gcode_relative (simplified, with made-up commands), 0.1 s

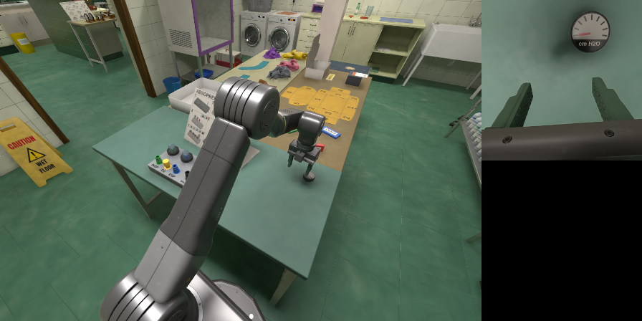R 27 -654 91, 0 0 -100, -100 2 0, 70. Base. Head -52 45. Camera -121 -68 696, 43 -56 -71, -79 -62 0

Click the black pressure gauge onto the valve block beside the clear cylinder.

G91 G1 X-14.1 Y-14.5 Z-6.7 A0.1 B0.2 C-1.3 S69.6
